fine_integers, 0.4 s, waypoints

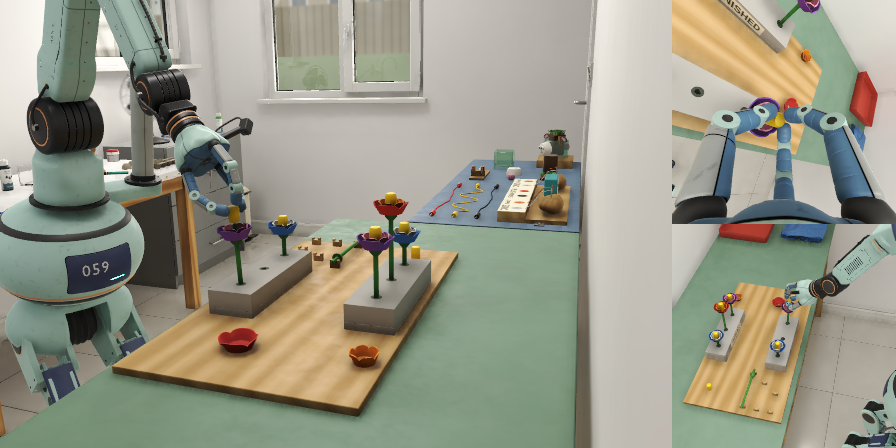R 508 17 193, 72 -1 -69, 31 -89 34, 13, tips 0 -18 146, 8 4 143, -15 9 147. Base. Camera 1316 -598 406, -67 70 -25, 73 68 -3
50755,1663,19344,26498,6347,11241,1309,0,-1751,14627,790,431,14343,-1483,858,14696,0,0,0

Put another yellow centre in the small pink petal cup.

50977,1800,18092,26495,6348,11244,6,0,-1251,14425,761,421,14328,-1067,208,14431,3,-1,0
